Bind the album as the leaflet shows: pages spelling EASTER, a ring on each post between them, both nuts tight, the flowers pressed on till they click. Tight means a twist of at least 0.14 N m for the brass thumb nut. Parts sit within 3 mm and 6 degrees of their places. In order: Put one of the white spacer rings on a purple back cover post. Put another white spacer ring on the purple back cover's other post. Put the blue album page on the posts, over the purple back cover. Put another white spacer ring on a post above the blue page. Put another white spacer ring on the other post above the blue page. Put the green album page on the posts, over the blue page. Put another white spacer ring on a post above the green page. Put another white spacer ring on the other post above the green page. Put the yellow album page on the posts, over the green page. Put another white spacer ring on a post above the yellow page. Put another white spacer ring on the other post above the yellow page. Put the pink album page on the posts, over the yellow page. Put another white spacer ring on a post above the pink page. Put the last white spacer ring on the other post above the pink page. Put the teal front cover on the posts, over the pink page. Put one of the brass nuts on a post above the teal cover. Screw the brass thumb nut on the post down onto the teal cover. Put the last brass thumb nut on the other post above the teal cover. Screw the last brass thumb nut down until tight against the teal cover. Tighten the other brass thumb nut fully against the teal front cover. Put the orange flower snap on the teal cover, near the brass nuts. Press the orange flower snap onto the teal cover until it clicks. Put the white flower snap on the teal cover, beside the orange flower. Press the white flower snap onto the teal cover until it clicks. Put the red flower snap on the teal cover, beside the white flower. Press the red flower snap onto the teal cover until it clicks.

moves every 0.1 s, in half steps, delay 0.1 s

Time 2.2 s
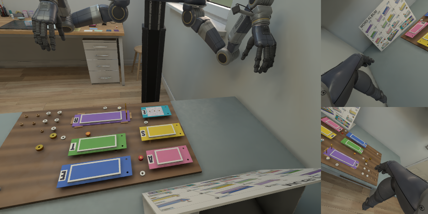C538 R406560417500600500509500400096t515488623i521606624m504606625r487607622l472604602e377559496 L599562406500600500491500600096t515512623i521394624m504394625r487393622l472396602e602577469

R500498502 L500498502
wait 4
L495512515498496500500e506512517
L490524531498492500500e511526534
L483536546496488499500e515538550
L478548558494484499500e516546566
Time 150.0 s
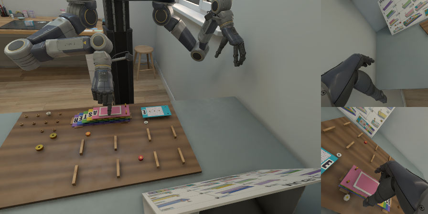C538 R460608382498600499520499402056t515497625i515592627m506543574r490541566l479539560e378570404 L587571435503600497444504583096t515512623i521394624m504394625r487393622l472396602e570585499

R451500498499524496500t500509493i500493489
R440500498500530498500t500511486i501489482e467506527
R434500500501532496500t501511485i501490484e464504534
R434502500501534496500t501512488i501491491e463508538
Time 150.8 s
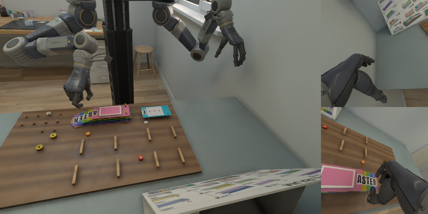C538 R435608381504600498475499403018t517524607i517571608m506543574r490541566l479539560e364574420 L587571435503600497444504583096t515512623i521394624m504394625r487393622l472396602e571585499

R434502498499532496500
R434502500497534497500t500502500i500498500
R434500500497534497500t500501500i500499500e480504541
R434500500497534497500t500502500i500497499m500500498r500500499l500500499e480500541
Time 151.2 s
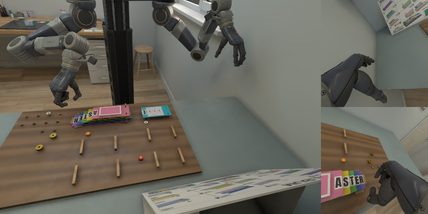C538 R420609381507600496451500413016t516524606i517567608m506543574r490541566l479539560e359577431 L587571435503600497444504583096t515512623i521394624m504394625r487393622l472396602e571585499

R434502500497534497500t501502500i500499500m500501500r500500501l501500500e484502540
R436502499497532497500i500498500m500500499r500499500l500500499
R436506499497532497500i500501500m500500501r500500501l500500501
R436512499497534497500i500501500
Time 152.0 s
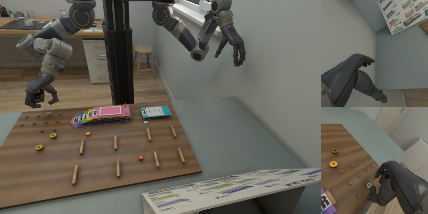C538 R396615380508599489419500441014t517527606i517567608m506543574r490540566l479539560e354580450 L587571435503600497444504583096t515512623i521394624m504394625r487393622l472396602e571586499

R498516500
R500506502
hold
hold
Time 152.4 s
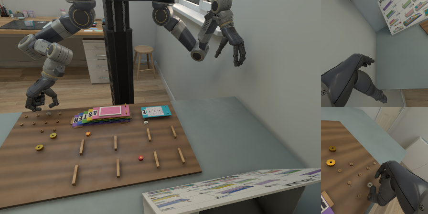C538 R395618380508599488418500442014t517527606i517567608m506543574r490540566l479539560e354581452 L587571435503600497444504583096t515512623i521394624m504394625r487393622l472396602e571586499

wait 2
R504512499502502500500e495490487
R508526498e492480479
R504528499e491480488
R500522502e491486496
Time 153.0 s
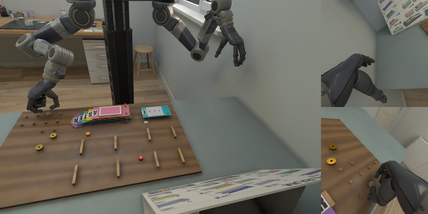C538 R396621379508599489418500443014t517527606i517567608m506543574r490540566l479539560e353579450 L587571435503600497444504583096t515512623i521394624m504394625r487393622l472396602e571585499

R498512502e492486493
R500506502e494486491
Re496490493
hold
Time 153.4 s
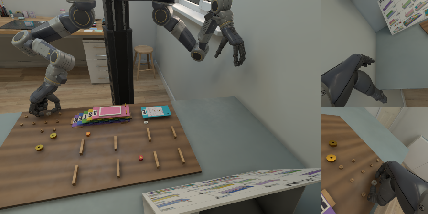C538 R396625380508599489418500443014t517527606i517567608m506543574r490540566l479539560e352575448 L587571435503600497444504583096t515512623i521394624m504394625r487393622l472396602e571585499

hold
Rt500504500i500496500
Rt500505500i500495500
hold
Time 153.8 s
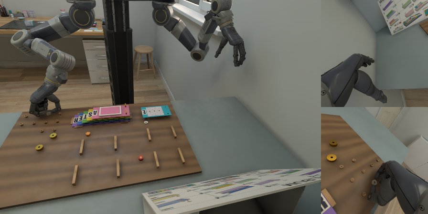C538 R396625379508599489418500443009t517529606i518564608m506543574r490540566l479539560e351575448 L587571435503600497444504583096t515512623i521394624m504394625r487393622l472396602e571586499

Ri501495500
Rt500502500i501495500
Ri501495500
Rt500503500i500495500
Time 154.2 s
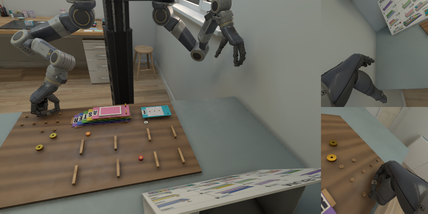C538 R396625379508599489418500443004t517532606i519559608m506543574r490540566l479539560e351575448 L587571435503600497444504583096t515512623i521394624m504394625r487393622l472396602e571585499

Rt500500499i500499499r500500499l500500499
Rt500501499i500499498m500500498r500500497l500500498
Rm500500497l501500497
Rt500502499i500497499m500500497r500500497
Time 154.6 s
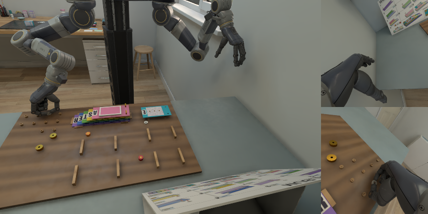C538 R396625379508599489418500443004t517532606i518559607m506543573r490540564l478539559e351575448 L587571435503600497444504583096t515512623i521394624m504394625r487393622l472396602e571585499

Rm500500497r500500497l501501498
Rm500500497r500501498l500501498
hold
hold
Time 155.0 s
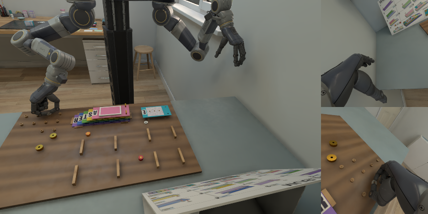C538 R396624380508599489418500443003t517533606i518559608m507543569r490541561l479540555e351575448 L587571435503600497444504583096t515512623i521394624m504394625r487393622l472396602e571585499

R498492502e495490495
R498482502e491476488
R500464500e488464480
R504448501500498500500e492466479
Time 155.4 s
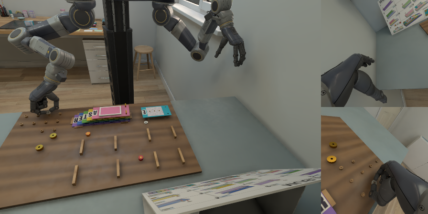C538 R396622380508599489418500443003t517533606i518559608m507543568r490541561l479540555e350572447 L587571435503600497444504583096t515512623i521394624m504394625r487393622l472396602e571586499

R527438502500494500500e499478465
R554440503500488500500e511490445
R578460502500482500500e527498425
R592484501500478500500e538508418
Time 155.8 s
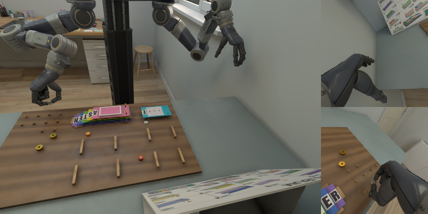C538 R404609380509599489422500437003t517533606i518559608m507543568r490541561l479540555e351567439 L587571435503600497444504583096t515512623i521394624m504394625r487393622l472396602e571586499

R598496500500476500500e550512416
R598500502500476500500e556508417
R597500504500476500500e557476410
R597498504500476498500e561450409
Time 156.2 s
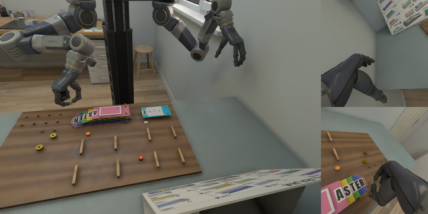C538 R426609380510599491434500424003t517533606i518559608m507543568r490541561l479540555e361569420 L587571435503600497444504583096t515512623i521394624m504394625r487393622l472396602e571585499

R597498502500478498500e571464420
R597498502500478500500e578492434
R598498502500476500500e583504446
R598500502500476498500e580502454
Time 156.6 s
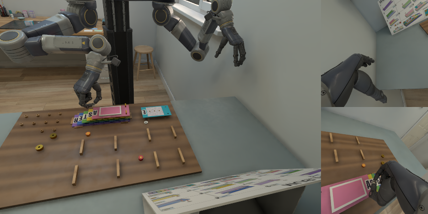C538 R448608380511599493449500414003t517533606i518559608m507543568r490541561l479540555e376562402 L587571435503600497444504583096t515512623i521394624m504394625r487393622l472396602e571585499

R597500502500476498500e580502463
R593498503500476498500e577496469
R580498503500480498500
R564498503498484498500
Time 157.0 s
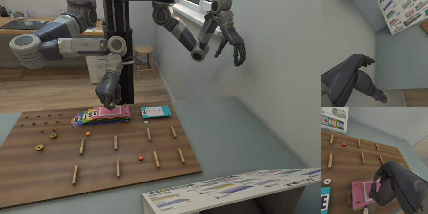C538 R469609380513599495465500406003t517533606i518559608m507543568r490541561l479540555e394562393 L587571435503600497444504583096t515512623i521394624m504394625r487393622l472396602e571585499

R541500501498490500500
R523500501500494500500
R509498502t500501500i501496498r500500499
hold
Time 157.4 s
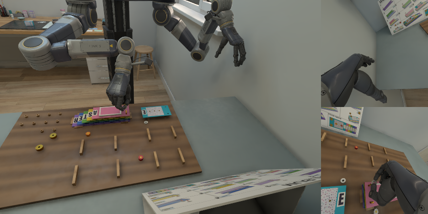C538 R477609380513599496471500404003t517533606i518559608m507543568r490541561l479540555e402562391 L587571435503600497444504583096t515512623i521394624m504394625r487393622l472396602e571586499

R498498500500500498500
hold
hold
R498500502
hold
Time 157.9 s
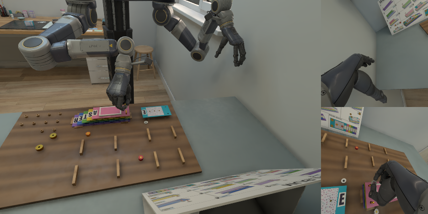C538 R477609380513599496471500404003t518533607i519558608m507543568r490541561l479540555e402562391 L587571435503600497444504583096t515512623i521394624m504394625r487393622l472396602e571586499

hold
R500508500
R500518500
R498518500
R496512501
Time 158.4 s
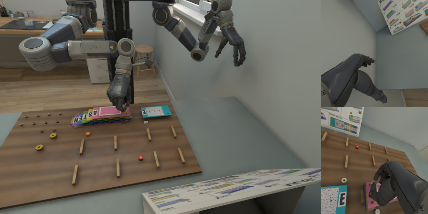C538 R478611380513599496471500404003t518533607i519558608m507543568r490541561l479540555e402563391 L587571435503600497444504583096t515512623i521394624m504394625r487393622l472396602e571586499

R498508500e504496499
R500506500
R500506500
R498506502
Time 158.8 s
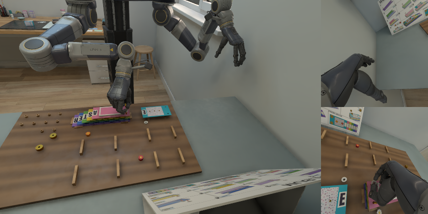C538 R478613379513599496471500404003t518533607i519558608m507543568r490541561l479540555e402563391 L587571435503600497444504583096t515512623i521394624m504394625r487393622l472396602e571586499

R497506503
R498508502
R498510500
R498512500i500498499
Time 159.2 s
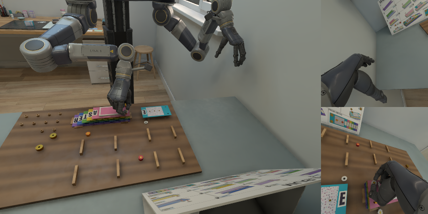C538 R478615380513599496471500404003t518533607i519558608m507543568r490541561l479540555e402564392 L587571435503600497444504583096t515512623i521394624m504394625r487393622l472396602e571586499

R498510500t500501500i500499500
Rt500499500i500501500
Rt500497500i500502500
R498500502t500496501i500504500
